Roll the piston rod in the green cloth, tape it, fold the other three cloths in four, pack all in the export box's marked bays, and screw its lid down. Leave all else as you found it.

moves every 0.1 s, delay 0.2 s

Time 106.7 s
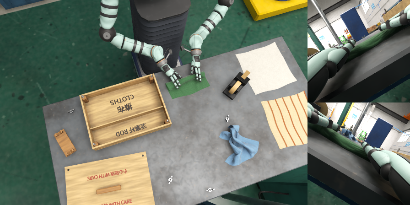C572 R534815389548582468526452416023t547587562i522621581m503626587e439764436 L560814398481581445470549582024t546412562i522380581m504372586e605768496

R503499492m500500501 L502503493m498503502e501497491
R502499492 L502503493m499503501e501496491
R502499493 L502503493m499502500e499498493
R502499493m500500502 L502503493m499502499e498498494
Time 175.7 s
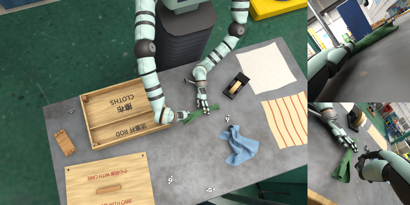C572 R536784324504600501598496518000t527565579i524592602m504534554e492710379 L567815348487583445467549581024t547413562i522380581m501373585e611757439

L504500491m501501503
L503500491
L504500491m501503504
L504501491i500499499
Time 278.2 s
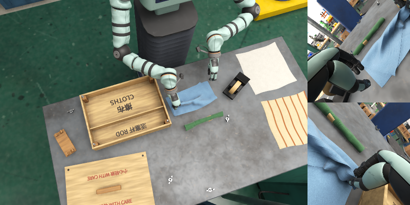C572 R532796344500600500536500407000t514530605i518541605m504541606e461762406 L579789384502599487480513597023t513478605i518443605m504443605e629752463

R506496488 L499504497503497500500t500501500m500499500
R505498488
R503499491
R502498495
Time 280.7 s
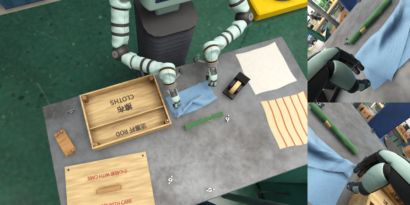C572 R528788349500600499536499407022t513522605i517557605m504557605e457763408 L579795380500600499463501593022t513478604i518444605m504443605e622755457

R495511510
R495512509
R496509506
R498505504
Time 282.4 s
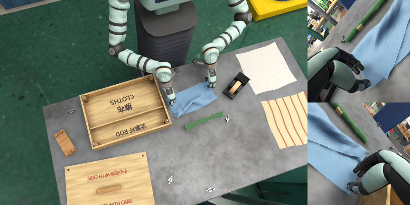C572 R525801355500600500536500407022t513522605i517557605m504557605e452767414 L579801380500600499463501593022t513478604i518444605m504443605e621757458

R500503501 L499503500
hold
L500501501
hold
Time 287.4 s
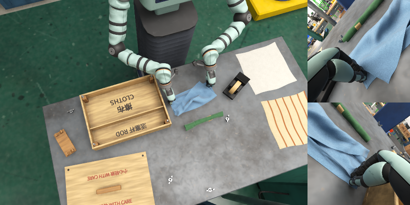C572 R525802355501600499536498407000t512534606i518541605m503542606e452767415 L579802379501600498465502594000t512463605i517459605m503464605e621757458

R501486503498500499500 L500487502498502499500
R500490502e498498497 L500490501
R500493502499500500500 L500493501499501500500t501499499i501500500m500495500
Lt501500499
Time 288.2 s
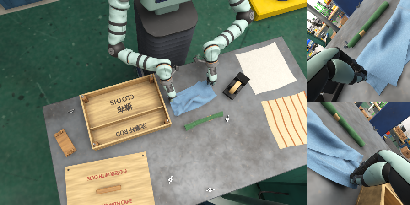C572 R526796356502600495536495407000t512535605i518540605m503542605e452767414 L579796379501600495468505595000t512465605i518458605m503459605e623755458

Lm500501500
Lt501496499i500499500m500501500
Lt501497499m501500500
Lm500499500
hold
Lm500500499
Lm500501500
hold
Lt501496498i501499500
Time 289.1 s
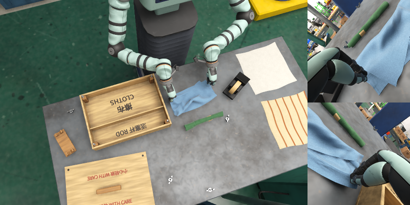C572 R526796356502600495536495407000t512535605i518540605m503542605e452767414 L579796379501600495468505595000t511466605i518459605m503459605e623755458

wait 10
Lt500496499
hold
hold
hold
hold
hold
hold
hold
L499499501500498500500
L499500502500496500500t500500499i501495501m500497500
L499502503500493500500t500509500i501488502m500488501
L498503504500491499500t500514500i501483502m500486501
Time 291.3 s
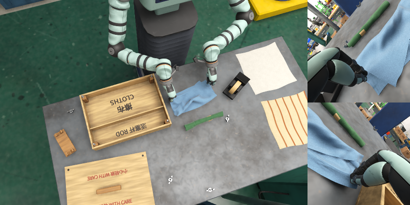C572 R526796356502600495536495407000t512535605i518540605m503542605e452767414 L579796379501600495466505594000t511466604i518459605m503459605e622755458

L498503504500490499500t501514500i501483500m500488499
L498503503500490500500i499489499m500492499
L498502503500492500500t501504500i499494498
L499501502500495500500
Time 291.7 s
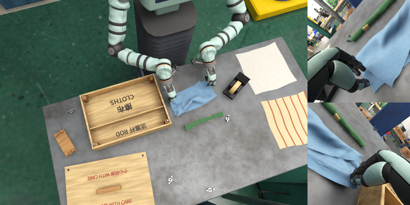C572 R526796356502600495536495407000t512535605i518540605m503542605e452767414 L578798380502600496451505587024t512480604i519442606m503444605e617760458

hold
Lt500499500m500499500
Li499501500
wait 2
L499500501
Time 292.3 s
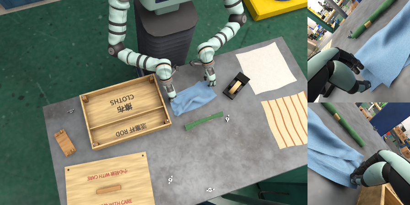C572 R526796356502600495536495407000t512535605i518540605m503542605e452767414 L578799381503600496448505586025t512480604i517442605m503442605e615761458

L500502501
L500504501
L500506501
L500506501
L500506501e502498499
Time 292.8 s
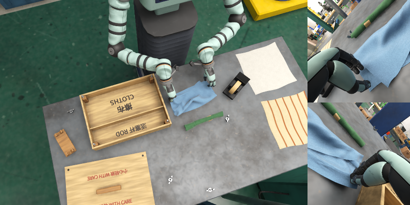C572 R526796356502600495536495407000t512535605i518540605m503542605e452767414 L578801381503600496448505586025t512480604i517442605m503442605e615761459

L499504501
L500502501
Lt501500500
hold
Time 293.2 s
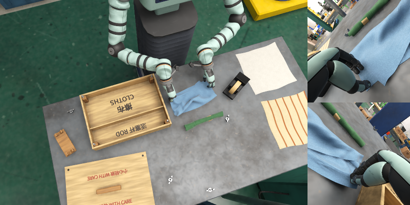C572 R526796356502600495536495407000t512535605i518540605m503542605e452767414 L578803381503600496449505586025t512480604i517442605m503442605e615761458

L500501501
hold
Lt501500501
hold
Lt501499501i500502500m500502500
Lt501495500i500504500m500505500
Li500505500
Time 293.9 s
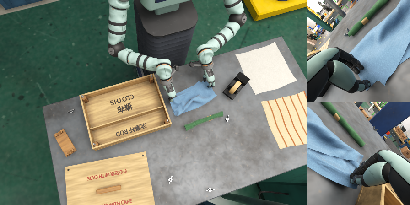C572 R526796356502600495536495407000t512535605i518540605m503542605e452767414 L578803381503600496449505586024t512479605i517442605m503442605e615761458

L501501500t501494500i500505500m500505500
Lt500495500i500505500m500505500
Lt500496500i500505500m500505500
Lt500495500i500505500m500505500
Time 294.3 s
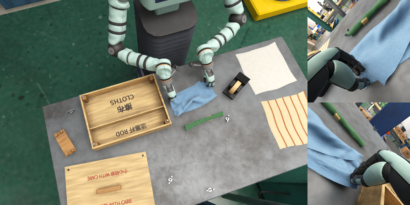C572 R526796356502600495536495407000t512535605i518540605m503542605e452767414 L578803381502600496449505586013t513474605i517448605m503448605e615761458

Lt500495500i500505500m500505500
Lt500495500i500505500m500505500
Lt500495500i500506500m500505500
Lt500495500i500506500m500505500
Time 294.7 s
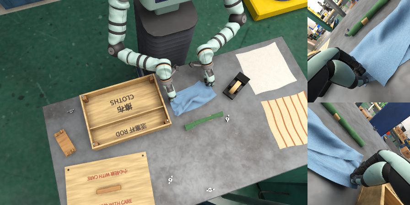C572 R526796356502600495536495407000t512535605i518540605m503542605e452767414 L578803381503600496449505586002t512469605i517453606m503454605e615761458

Lt500494500i500507499m500505500
Lt500498500i500507498m500506500
Lt501494498i500506498m500503498
Lt501488496i499509497m501505497
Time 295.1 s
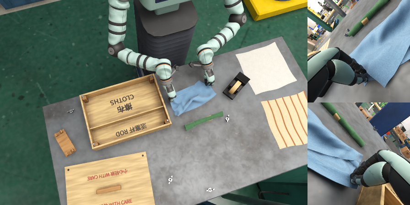C572 R526796356502600495536495407000t512535605i518540605m503542605e452767414 L578803380503600496449505586000t512468606i518456606m503457607e615761458

Lt502484495i499510496m501506497
hold
hold
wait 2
L500501500t501485495
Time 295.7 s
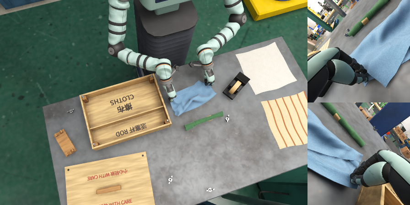C572 R526796356502600495536495407000t512535605i518540605m503542605e452767414 L578803380503600496449505586000t513468606i519456606m504458606e615761458

hold
L501501500
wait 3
L501501500
hold
Lm500505497
hold
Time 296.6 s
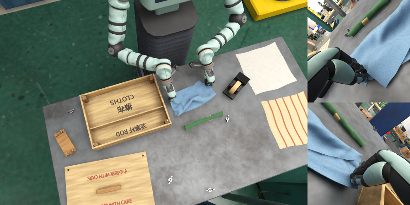C572 R526796356502600495536495407000t512535605i518540605m503542605e452767414 L578803380503600496449505586000t513468606i519456606m503458606e615761458

L501501500
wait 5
L500498501499501500500
L500495500499503500500
L500491500500505500500
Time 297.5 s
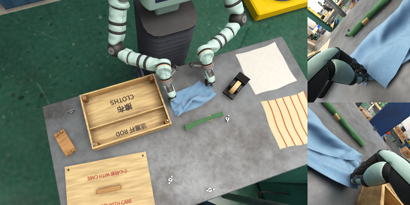C572 R526796356502600495536495407000t512535605i518540605m503542605e452767414 L578803380503600496449505586000t513468606i519456606m503457606e616761458

L501487500500505499500
L501486500499506499500
L500487500499506500500
L500489500499504500500
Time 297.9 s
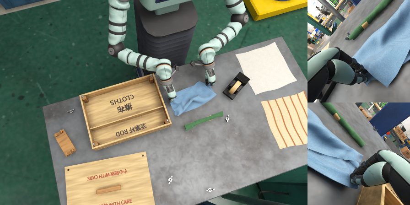C572 R526796356502600495536495407000t512535605i518540605m503542605e452767414 L579799379503600495455506589000t513468606i519456606m503457606e619758458

L500493500499503500500
L500496500
hold
hold
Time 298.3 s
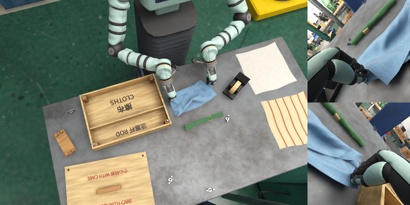C572 R526796356502600495536495407000t512535605i518540605m503542605e452767414 L579796379503600493461507592000t513468606i519456606m503457606e620757458

hold
R500491503499499499500 L500492502499501499500
R500484504497499498500 L500484502498502499500e506494498
R499476506495499498500 L501477502496504499500
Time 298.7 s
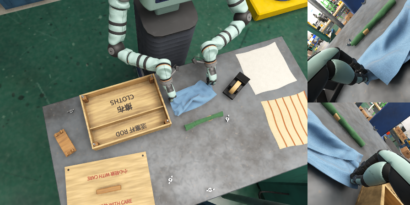C572 R526794356503600494537493407000t512535605i518540605m503542605e451767414 L579794379503600492462509592000t513468606i519456606m503457606e621757458

R499470507495499498500 L501471502495505499500
R500468508495499498500 L501467502495505498500
R500468508494499498500 L501467502495505498500
R500468507494499498500 L501468502494505498500e511488498
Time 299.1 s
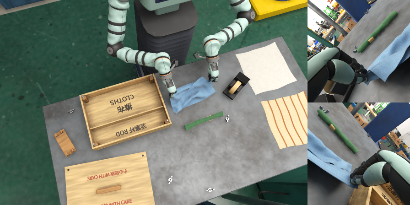C572 R526783359506599487537486408000t512535605i518540605m503542605e450767415 L579783379505599486468515593000t512468606i519456606m503457606e625753458

R500468506494499498500 L502468501494504498500
R500467505494499498500e502497494 L502467501495504498500
R500467504494499498500e503496493 L501467501495504499500
R501468502494499498500e505496492 L502467500494502499500
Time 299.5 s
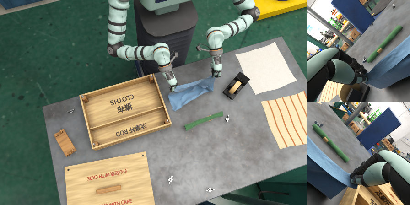C572 R526769361510597478538476411000t512535605i518540605m503542605e451767414 L580769379506597477475524594000t512468606i519456606m503458606e629748457

R501468500495500498500e507495491 L502467500494501498500
R501467499495500497500 L502468500494501498500
R501467499494499497500 L502468499494501499500
R501467500494499498500 L502467499494501499500
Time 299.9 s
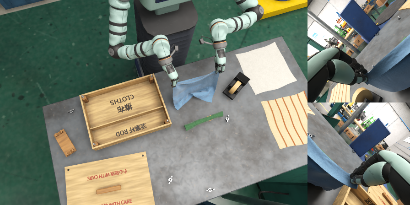C572 R527755360513595471538468413000t512535605i518540605m503542605e454764410 L581755379508595468478533592000t512468606i519457606m503458606e631744455

R502469500495500498500 L502469500495501499500
R501476500496500498500 L501476500496501499500
R500485500 L500485500497501499500e503492496
R500492501499500500500 L500492501
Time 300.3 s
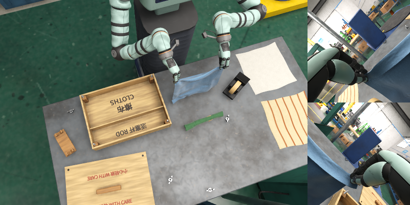C572 R527742360517592464537460416000t512535605i518540605m503542605e458762406 L582742378508592461480540589000t512468606i519457606m503458606e632740453

R500497501499500500500
L499498501
hold
hold
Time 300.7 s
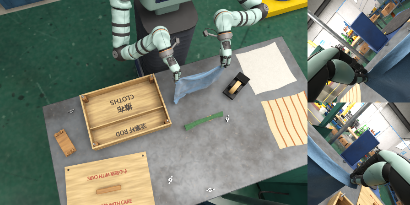C572 R528741359517591463538459417000t512535605i518540605m503542605e459762406 L583741378509591460481541589000t512468606i519457606m503458606e633739452

R499498501
hold
hold
hold
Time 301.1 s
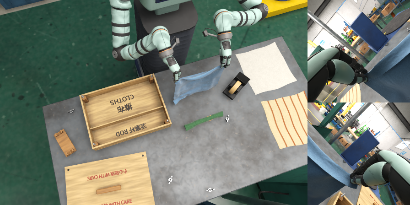C572 R528741359517591463538459417000t512535605i518540605m503542605e459762406 L582741378509591460480541589000t512468606i519457606m503458606e633739452

hold
hold
hold
hold
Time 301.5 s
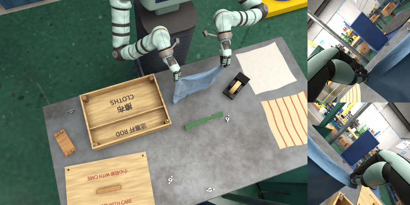C572 R528741359517591463538459417000t512535605i518540605m503542605e459762406 L582741378509591460480541589000t512468606i519457606m503458606e633739452

hold
hold
R501499496 L501499497
R502499491 L503499491
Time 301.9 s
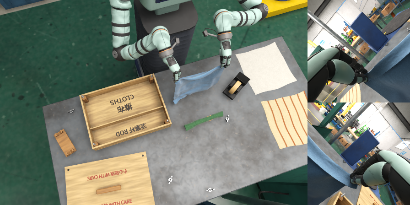C572 R528741359517591463538459417000t512535605i518540605m503542605e459762406 L582741378509591460480541589000t512468606i519457606m503458606e633739452

R504499486501500500500e498492491 L505499485501500500500
R505499481 L506499482
R505500479 L507499480
R506500480500500500500 L507500480501500500500
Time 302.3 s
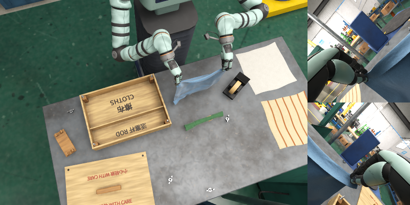C572 R530741353517592464538460416000t512535605i518540605m503542605e459759402 L585741371508592461480540590000t512468606i519457606m503458606e633737451

R506499481501500500500 L506499481
R506499480 L506499481
R506501480500500500500 L507501481500500500500
R505503483501500501500 L506503482501500500500
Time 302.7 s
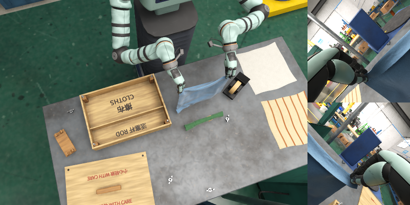C572 R532742343516592465538462416000t512535605i518540605m503542605e461755398 L588742362508592462480538590000t512468606i519457606m503458606e632735447

R502509491 L503509491502500501500
R499515500501500501500 L500515501
R497517508502500501500 L497517508501500500500
R497517512502500500500 L496517511502500500500e501506506
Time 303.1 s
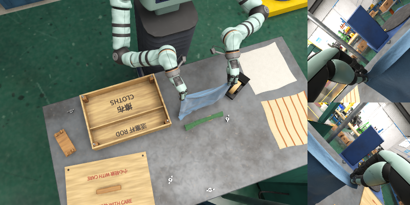C572 R534747339515593467538464415000t512535605i518540605m503542605e461754398 L590746357507593465480536591000t512468606i519457606m503458606e631736447

R496516513502500501500 L496516513503500501500
R495516514503500501500e493507508 L496516514503500501500
R495515515503500501500e493507508 L495515515503500500500
R495515515503500502500 L495514515504500500500
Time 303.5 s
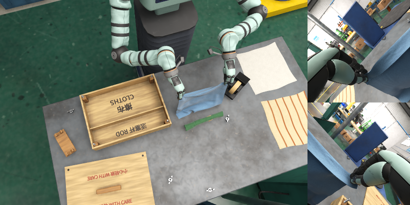C572 R532754344514595470539467414000t512535605i518540605m503542605e458758402 L588754362507595468480533592000t512468606i519457606m503458606e631739450

R495514515504500502500 L495514515504500501500
R495514516504501501500 L494514516503500501500
R495514516503501501500 L495514516503499501500
R495513515503500502500 L495514516504499501500
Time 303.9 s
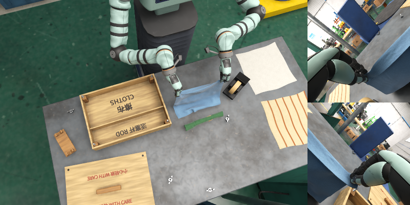C572 R530762351512596475539473412000t512535605i518540605m503542605e456762407 L586761369506596473479528594000t512468606i519457606m503458606e631743453

R495514515503500502500 L495514516504500501500
R496515516503500501500 L495514515503500500500
R496514516504500501500 L495514515503500500500
R495514516504500501500 L495514516504500501500
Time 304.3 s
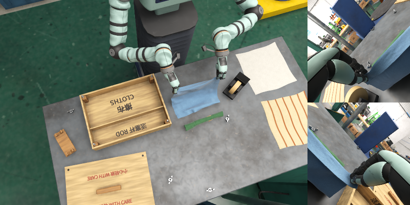C572 R528768357509597479539477411000t512535605i518540605m503542605e453766412 L584768376505597478478523595000t512468606i519456606m503458606e631747457

R495514516503500502500 L495514516504500501500e500505507
R495514515503500502500 L495514515503500501500e500505507
R495514515503501501500 L495515515503499500500e499506508
R495514515503501501500 L495514515504499500500
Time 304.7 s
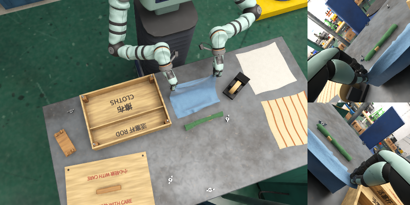C572 R526775364507599484540483410000t512535605i518540605m503542605e451769417 L581775382503598483478517596000t512468606i519456606m503457606e630750461

R495514516503500501500 L495514516504500501500
R495514515503500502500 L495514515503500501500
R496510511503500501500e495502505 L496509511502500501500
R498506507 L498505507502500500500
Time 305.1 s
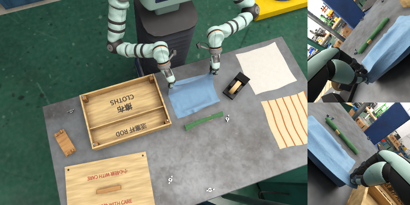C572 R523782370505599489539488409000t512535605i518540605m503542605e449771423 L579782389503599488477512597000t512468606i519456606m503457606e629753465

L499502504
R499499501
hold
hold
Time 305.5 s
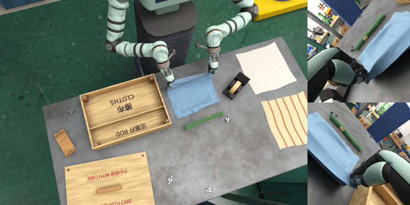C572 R523784372505599490539489409000t512535605i518540605m503542605e448771423 L579784391503599490477510597000t512468606i519456606m503457606e629753466

hold
R501498498501500501500 L501498497501500501500
R503498494503501502500 L503498493503499501500
R505497489505501502500 L505497489505499501500
R506496485506501502500 L506496485506499502500
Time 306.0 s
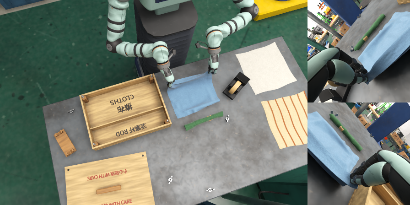C572 R524784371503600493539492408000t512535605i518540605m503542605e450771422 L579784389502600492476508597000t512468606i519456606m503457606e629753464

R507496484507501503500 L506496484507499502500
R507496484507502503500 L506496484507499501500
R507497485507502503500 L506497485507499502500
R506498485506501502500 L506499485507499502500
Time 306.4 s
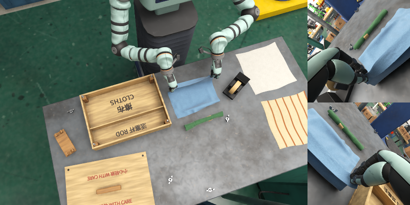C572 R527783364499600503537503407000t512535605i518540605m503542605e458769416 L582783382499600503475497597000t512468606i519456606m503457606e628750458

R506500485506501502500 L506500485507499502500
R505502484506501503500 L506501484507499501500
R505503484506500503500 L505503484507499501500
R505504485506500502500 L505504485506499502500
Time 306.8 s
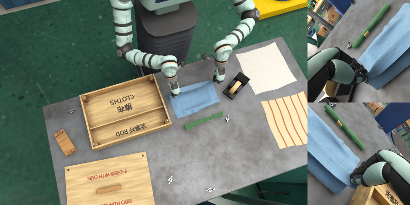C572 R529784357495599513535514407000t512535605i518540605m503542605e465765410 L585784376496599514474485595000t513468606i519456606m503457606e626746451

R505505486507501502500 L505505486506499502500
R505506486507501502500 L504506486506499502500
R504507487506501502500 L504507487506499502500
R504509488506501502500 L504508487506499502500
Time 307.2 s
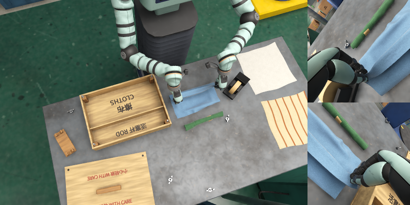C572 R532787350491597524534526409000t512535605i518540605m503542606e471760404 L587787369493597524473475593000t513468606i519456606m503457606e622744445

R504510489505501502500 L504510489506499501500
R503511490505502502500 L503512490506499501500
R503512490506502502500 L503512491506498502500
R502512491506501502500 L503511491506498502500
